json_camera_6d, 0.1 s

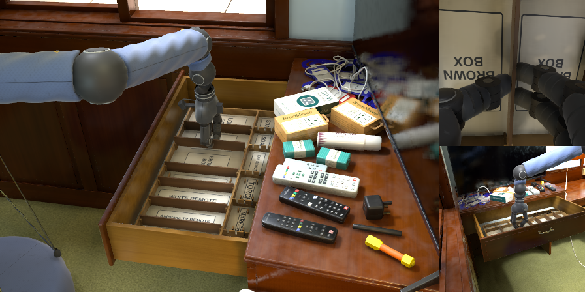R -28 -16 1815, 8 74 67, 23 -67 71, 0, tips 0 -10 176, 15 9 178, -15 10 178. Base. Camera 1823, -7 -79 -61
{"arm": {"position": [-0.028, -0.016, 1.815], "rotation": [-0.970, -0.100, 0.222, 0.230, -0.670, 0.705], "gripper": 0.000, "thumb": [0.000, -0.010, 0.176], "index": [0.015, 0.009, 0.178], "middle": [-0.015, 0.010, 0.178]}, "base": [0.000, 0.000, 0.000]}

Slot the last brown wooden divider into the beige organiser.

{"arm": {"position": [-0.028, -0.013, 1.818], "rotation": [-0.970, -0.098, 0.224, 0.231, -0.670, 0.706], "gripper": 0.000, "thumb": [0.000, 0.028, 0.151], "index": [0.015, -0.021, 0.160], "middle": [-0.015, -0.020, 0.161]}, "base": [0.000, 0.000, 0.000]}
